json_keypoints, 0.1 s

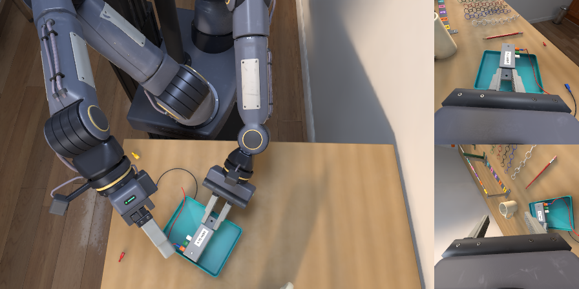R 133 -562 1103, 59 -51 -63, -54 34 -77, 79. L 201 -485 902, -26 -80 -53, -95 31 0, 21. Camera 253 -595 1661, -10 37 -92, 97 22 -2
{"right": {"points": [62.8, -501.4, 1178.3, 159.7, -578.9, 1140.7, 106.7, -545.4, 1064.4]}, "left": {"points": [233.0, -388.7, 966.1, 181.9, -478.8, 902.0, 220.9, -491.6, 902.1]}}

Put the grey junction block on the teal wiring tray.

{"right": {"points": [62.9, -501.4, 1178.3, 159.9, -578.9, 1140.6, 106.8, -545.5, 1064.4]}, "left": {"points": [233.7, -388.1, 964.6, 192.6, -481.5, 900.7, 211.6, -487.8, 900.7]}}
